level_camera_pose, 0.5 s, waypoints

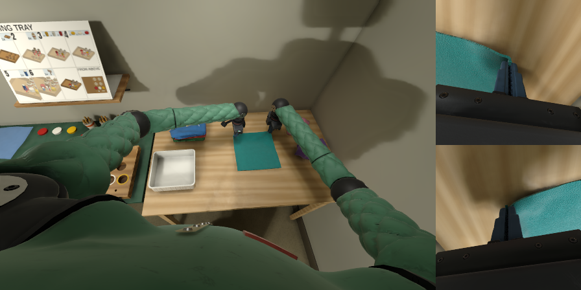R 329 844 658, 0 100 0, 12 0 -99, 3. L 109 845 632, 0 100 1, -12 -1 99, 3. Base. Camera 1677, 0 84 55, 100 0 0
R582711415500600500512500401003 L527711408500600501488499599003 B500500500

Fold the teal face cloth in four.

R583704411500600507511507401000 L528705405499600507489493599000
